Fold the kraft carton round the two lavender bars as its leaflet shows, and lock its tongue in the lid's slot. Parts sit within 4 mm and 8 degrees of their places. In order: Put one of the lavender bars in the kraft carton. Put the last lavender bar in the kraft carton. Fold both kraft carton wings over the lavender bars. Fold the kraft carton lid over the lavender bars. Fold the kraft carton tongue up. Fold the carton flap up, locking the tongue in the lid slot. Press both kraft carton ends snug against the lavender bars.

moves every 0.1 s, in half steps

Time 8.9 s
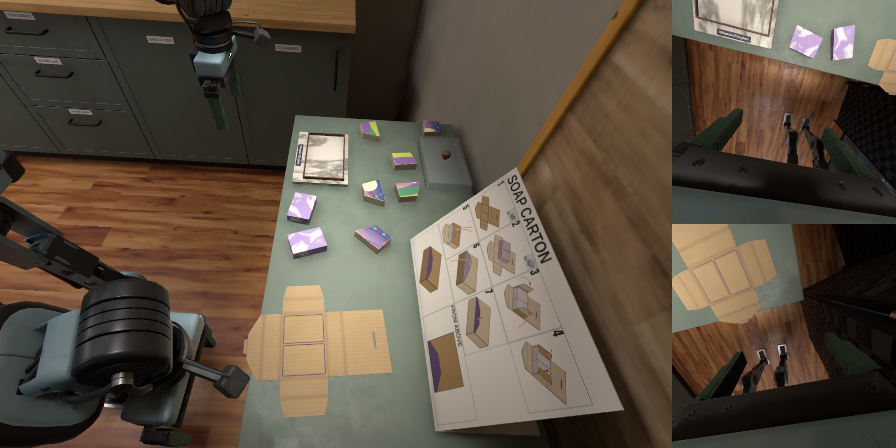C552 R458626276501600500497500400110e387596258 L448604404500600501497501400110e391537455

hold
B501501499
B502503497
B504507495
B506511493
B508514490
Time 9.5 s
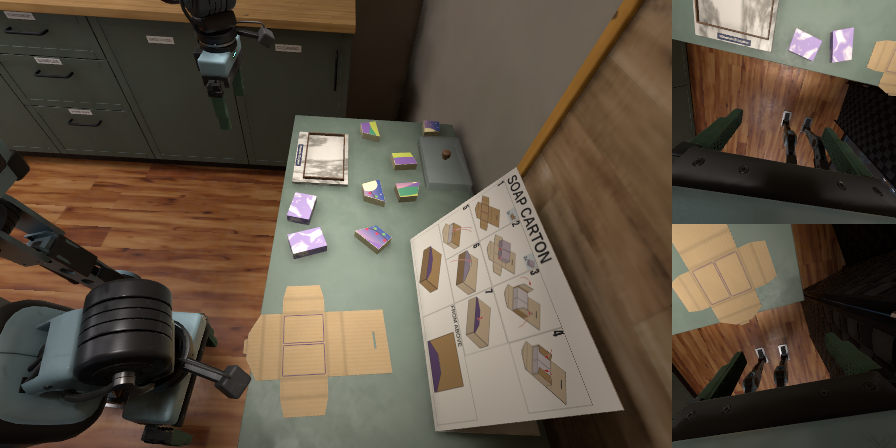C552 R459626276501600500495500400110e388596260 L450604405500600501495501400110e395537457

B510517487
B512520485
B514523483
B515526481
B517528480
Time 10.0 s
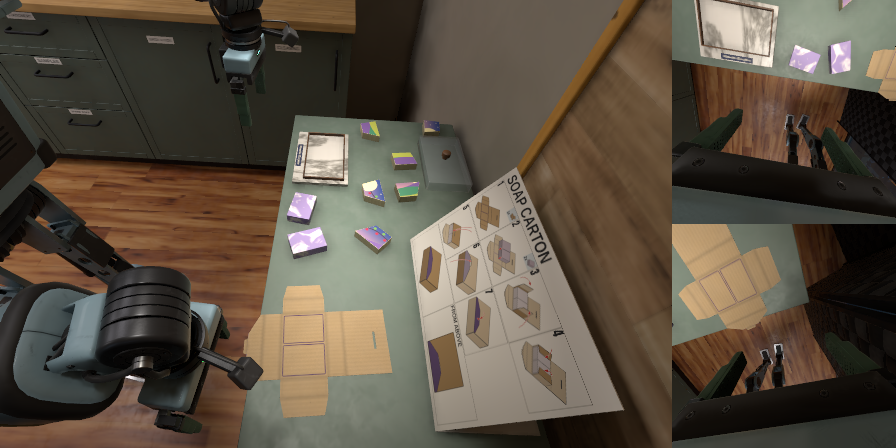C552 R462626280501600500489500401110e390596267 L461604408500600501489501401110e409537464

B518530478
B520532476
B521534475
B521535474
B522536473
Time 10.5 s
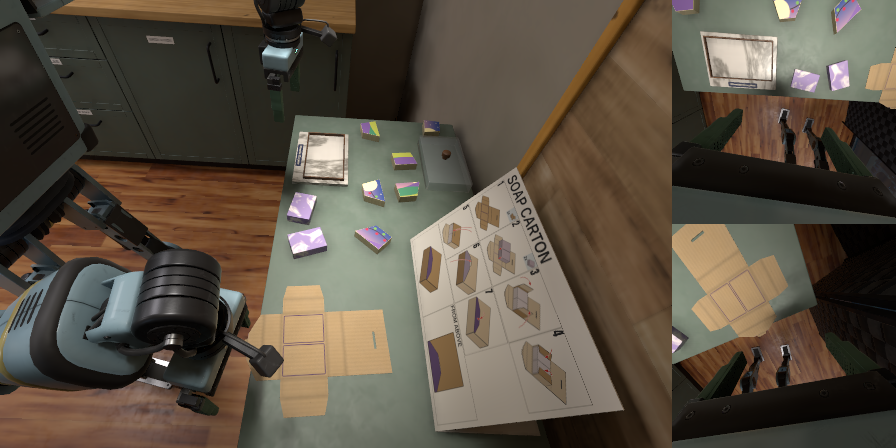C552 R468626285501600500480500402110e395596279 L479604413500600501480501402110e432537473

B523536473
B523537472
B523538472
B523537472
B523537472
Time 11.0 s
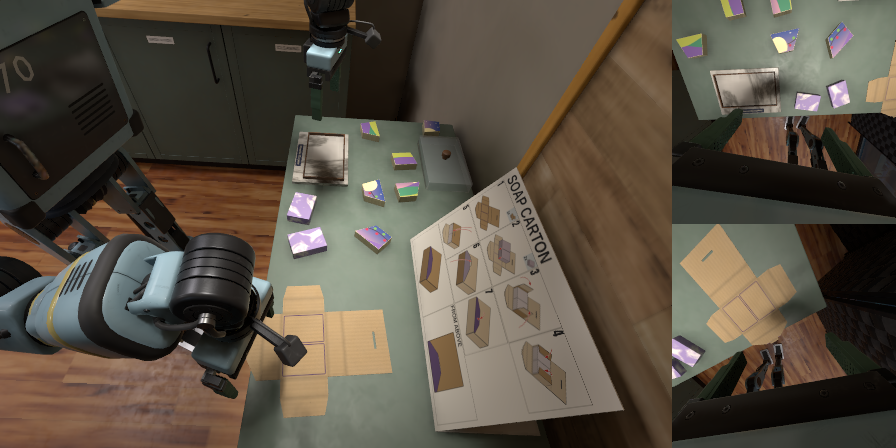C552 R475626289501600500470500405110e402596291 L500604415500600501469501405110e460537480

B522536473
B521535474
B520534475
B519532477
B518530478
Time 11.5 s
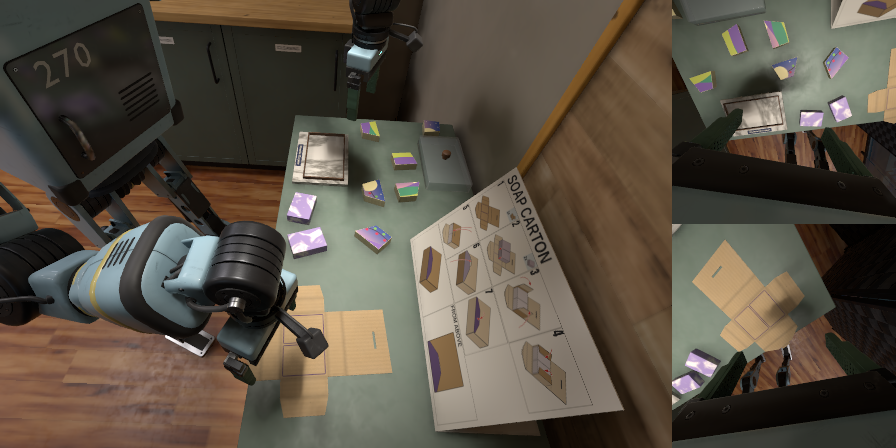C552 R482626293501600500460500408110e409596302 L519604416500600501460500408110e486537484

B517528479
B515525481
B514522484
B512520485
B510517487
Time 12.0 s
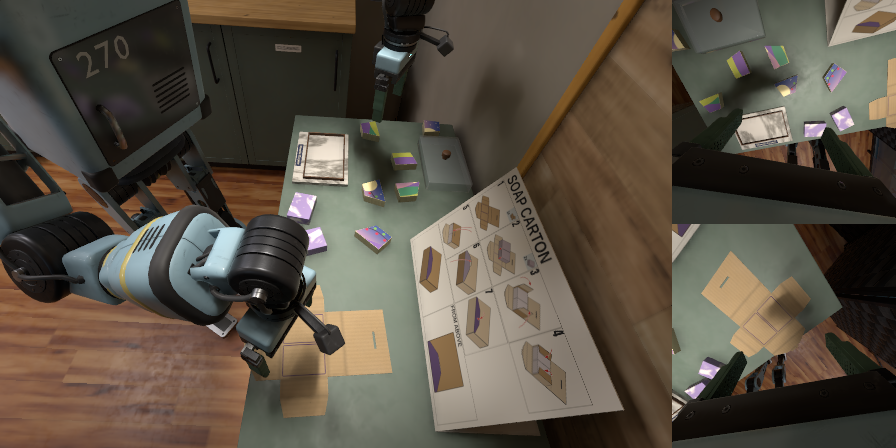C552 R487626295501600500454500411110e415596310 L533604415500600501454501411110e504537486

B508514490
B506510493
B504507495
hold
hold
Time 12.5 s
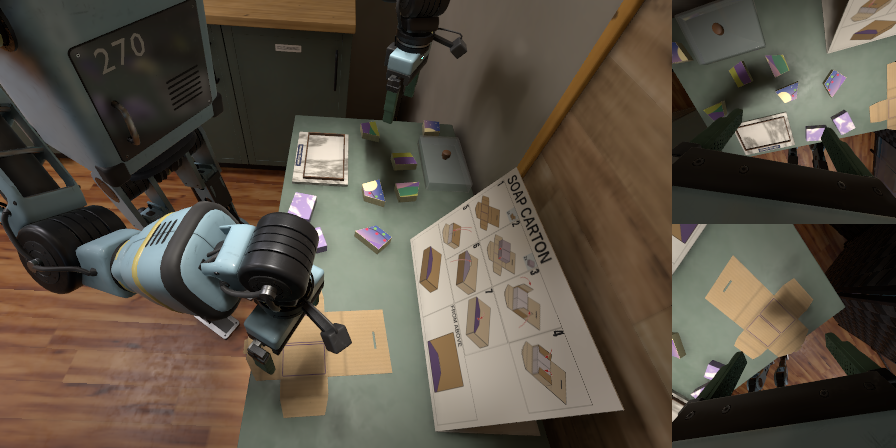C552 R489626296501600500452500412110e417596312 L538604415500600501452500413110e511537486

hold
hold
hold
hold
R500498500 L500504500
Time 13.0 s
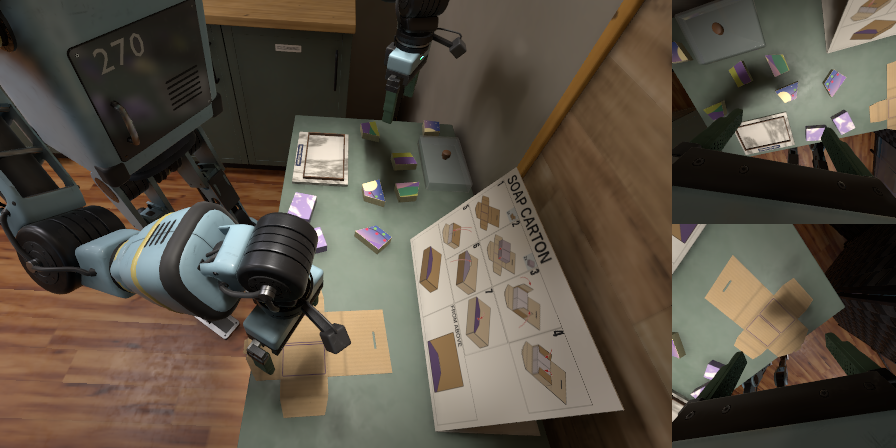C552 R489626296501600500452500412110e417596312 L538604415500600501452501413110e511537486

R500496500 L500510500e506520502
R500496500e505514490 L500518500502500502500e510534505
R500498500e501516476 L500524502e514542505
Re496506460 L500522500e516544507
Re495502448 L500526500500500500500e516548507
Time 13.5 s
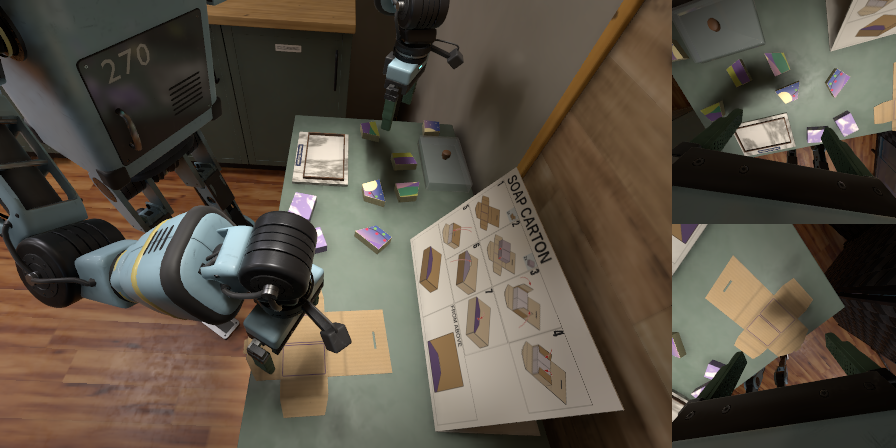C552 R489626296501600500452500412110e417598307 L538608415499600501452501413110e514546487

R500496498e495504444 L498530500e518554507
Re499506446 L500532498e518558507
Re501504448 L502534500e516560507
Re503502450 L502536500e514562505
Re503502454 L500538500e514564505
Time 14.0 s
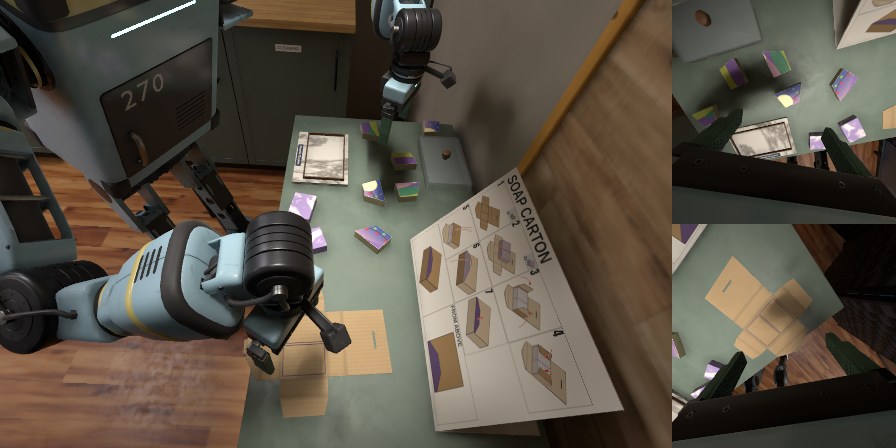C552 R489626296501600499452500412110e417600293 L538619415498600502452501413110e518562489

R500498500e504504460 L500538500e512564505
Re506504466 L500536500e510562503
Re506502470 L500538500e508562502
R500500500e506502474 L500538500e508560500
Re505504476 L500536500e506558500
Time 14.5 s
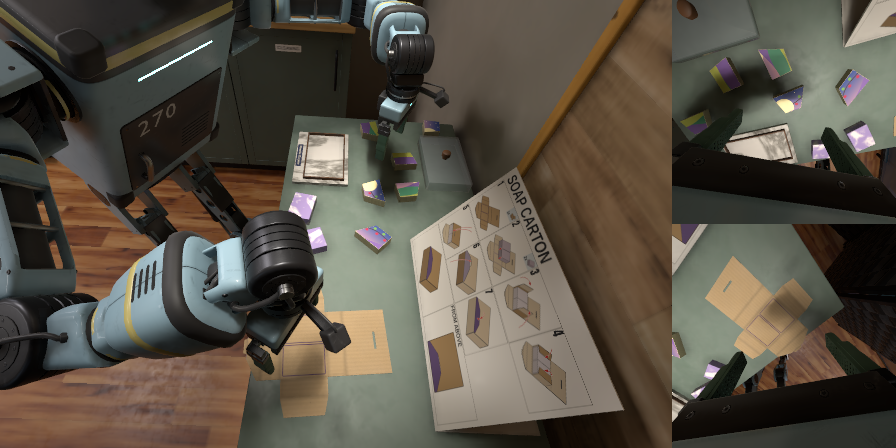C552 R489626296501600499452500412110e419601283 L538630415499600501451501413110e521580489

Re507506480 L500534500500500498500e506556500
R500500498e507508484 L500530500e506552500
Re507506488 L500528500e504548500
Re505504490 L500524498e502540500
R500502500e502502492 L500520498e502532498
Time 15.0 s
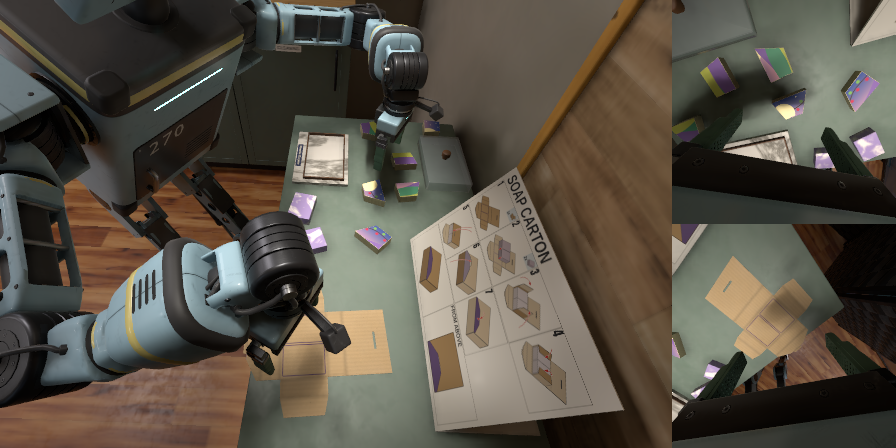C552 R489626296501600500452500412110e420602279 L538638415500600501452501412110e522594489

Re502502494 L500516500500500500500e500528500
R502502500 L500510500e500522500
Le500514498
hold
hold
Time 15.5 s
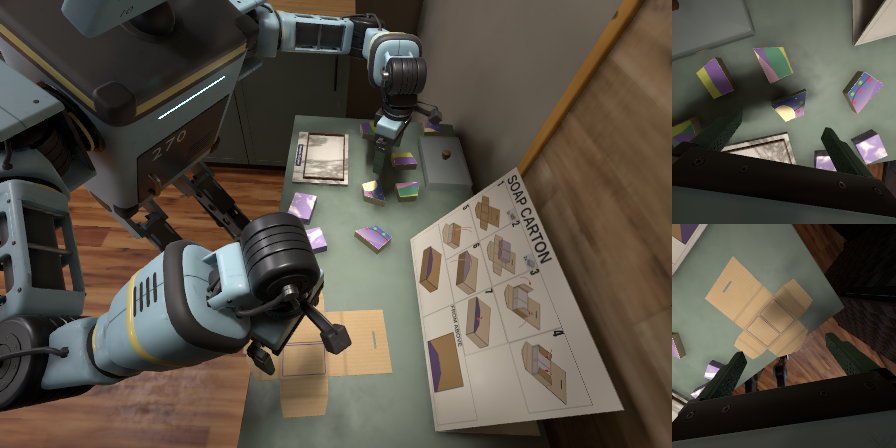C552 R489626296501600500452500412110e421603278 L538640415500600501452501412110e522598489

L500502500
hold
R500502500500500500488
R500506500500488500500e494488496
R502512498500474500500e489474489
R502516496500466500500e487468487
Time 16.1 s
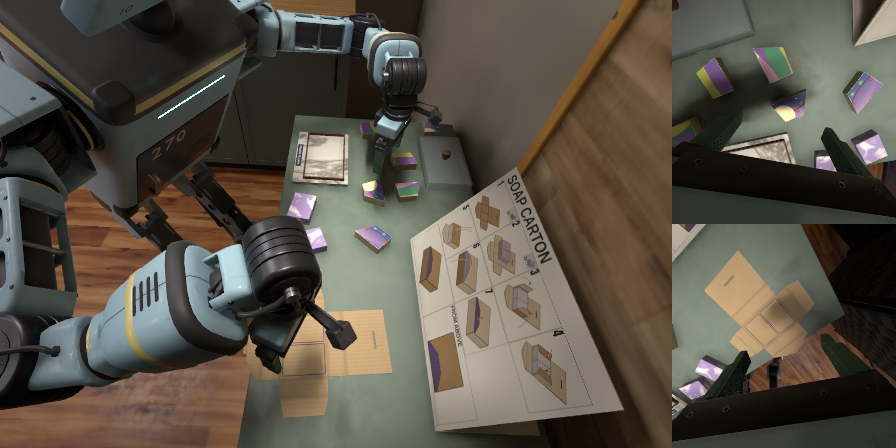C552 R489628295501600500464500407098e419600277 L538641415500600501452501412110e522598489

R500518494500464500500e489470489
R502516496500462500500e488468491
R502516496500462500500e490476493
R502516496500464500500e492490496
R502518494500464500500
